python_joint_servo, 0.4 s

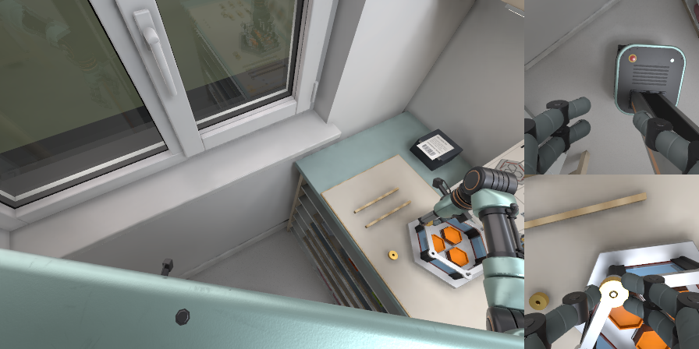R joints 11 31 77 30 -90 57, 464 -452 101, 0 0 -100, 45 -89 0, 18, tips 0 -18 145, 12 17 145, -12 17 147. L joints -55 1 136 1 -81 91, 131 240 107, 0 0 -100, 0 -100 0, 38, tips 0 28 146, 12 -27 147, -12 -27 147. Torso joints 930. Base. Camera 118 9 826, 51 8 -86, 15 -99 0
right.servo_j([0.189, 0.533, 1.345, 0.521, -1.562, 0.990])
right.gripper.move(0.018)
right.move_thumb(0.000, -0.018, 0.145)
right.move_index(0.012, 0.017, 0.145)
right.move_middle(-0.012, 0.017, 0.147)
left.servo_j([-0.963, 0.021, 2.371, 0.010, -1.408, 1.587])
left.gripper.move(0.038)
left.move_thumb(0.000, 0.028, 0.146)
left.move_index(0.012, -0.027, 0.147)
left.move_middle(-0.012, -0.027, 0.147)
torso.move(0.930)
base.move(0.000, 0.000, 0.000)

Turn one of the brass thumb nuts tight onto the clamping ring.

right.servo_j([0.194, 0.533, 1.341, 0.521, -1.567, 1.896])
right.gripper.move(0.002)
right.move_thumb(0.000, -0.004, 0.139)
right.move_index(0.012, 0.008, 0.142)
right.move_middle(-0.012, 0.005, 0.142)
left.servo_j([-0.964, 0.022, 2.371, 0.011, -1.406, 1.588])
